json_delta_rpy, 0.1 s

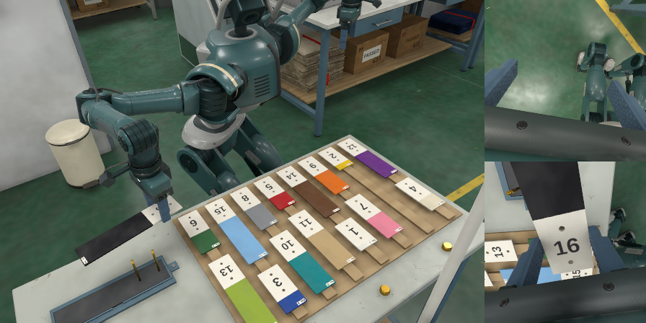R 112 -579 936, 0 -1 -100, -93 36 0, 55. L 273 359 1014, 1 1 -100, 1 -100 -1, 110. Base. Camera 609 -1002 1570, -40 66 -63, 88 48 -6

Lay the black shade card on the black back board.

{"right": {"position": {"x": -11.9, "y": -13.0, "z": -1.6}, "rotation": {"roll": 0.0, "pitch": 0.1, "yaw": -2.0}, "grip": 0.41}}
